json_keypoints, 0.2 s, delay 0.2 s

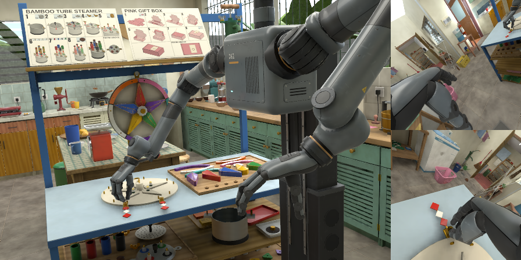R 443 -457 870, -1 0 -100, 94 35 -1, 7, tips 17 34 124, 25 59 125, 6 58 125, -13 40 67. L 300 368 1082, 18 -10 -98, -86 47 -20, 96, tips 17 13 122, 29 -106 123, 6 -107 125, -18 -107 121. Base. Camera 698 952 1381, -38 -91 -18, -92 40 -7
{"right": {"points": [443.6, -457.2, 990.1, 429.9, -462.3, 870.2, 455.5, -452.6, 870.0], "thumb": [16.8, 34.4, 123.9], "index": [24.5, 58.6, 125.1], "middle": [5.6, 57.9, 125.2], "ring": [-13.1, 40.0, 66.9]}, "left": {"points": [279.3, 379.5, 1200.0, 250.5, 395.0, 1070.8, 350.2, 340.4, 1094.1], "thumb": [16.9, 12.6, 122.0], "index": [29.1, -106.0, 123.5], "middle": [5.6, -106.9, 124.6], "ring": [-18.0, -107.0, 121.0]}, "base": [0.0, 0.0, 0.000]}

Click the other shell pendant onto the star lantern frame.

{"right": {"points": [443.5, -457.6, 988.4, 433.1, -461.4, 868.4, 452.4, -454.1, 868.3], "thumb": [16.9, 43.5, 122.9], "index": [23.8, 50.5, 124.2], "middle": [5.6, 50.1, 124.3], "ring": [-13.2, 40.6, 66.9]}, "left": {"points": [278.9, 379.6, 1200.1, 250.2, 395.1, 1070.9, 349.8, 340.4, 1094.3]}}
